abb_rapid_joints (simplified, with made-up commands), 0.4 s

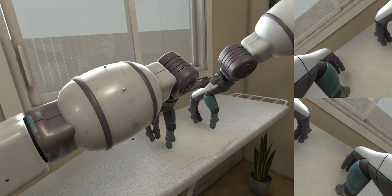R joints 9 133 17 123 73 -39 76, 703 -308 911, -1 1 -100, 100 -7 -1, 53, tips 22 21 153, 30 94 154, 6 95 154. L joints 125 22 -81 111 55 -94 81, 715 -105 916, 0 1 -100, -100 6 1, 53, tips 21 -21 153, 30 -95 155, 6 -94 154. Torso joints 274. Camera 298 206 1208, 80 -53 -28, -57 -81 -11
T_ROB_R: MoveAbsJ [8.7,132.9,17.3,122.9,73.1,-38.8,76.4], v10, fine, tool0;
T_ROB_R: g_MoveTo 53.2;
T_ROB_R: Set_thumb [21.6,21.2,153.4];
T_ROB_R: Set_index [29.7,94.3,154.4];
T_ROB_R: Set_middle [5.9,95.2,154.0];
T_ROB_L: MoveAbsJ [124.7,21.9,-80.8,110.8,54.7,-94.4,80.8], v10, fine, tool0;
T_ROB_L: g_MoveTo 52.8;
T_ROB_L: Set_thumb [21.1,-21.3,152.8];
T_ROB_L: Set_index [29.6,-94.7,154.5];
T_ROB_L: Set_middle [6.0,-94.2,154.3];
Set_torso [273.8];

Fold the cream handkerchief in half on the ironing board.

T_ROB_R: MoveAbsJ [8.2,132.6,17.3,123.2,71.3,-38.9,77.7], v10, fine, tool0;
T_ROB_R: g_MoveTo 52.5;
T_ROB_R: Set_thumb [21.6,21.4,153.4];
T_ROB_L: MoveAbsJ [124.4,21.9,-81.1,111.0,54.0,-94.2,81.0], v10, fine, tool0;
T_ROB_L: g_MoveTo 53.1;
T_ROB_L: Set_thumb [21.0,-21.0,152.8];
T_ROB_L: Set_index [29.6,-95.1,154.2];
T_ROB_L: Set_middle [6.0,-94.4,154.4];
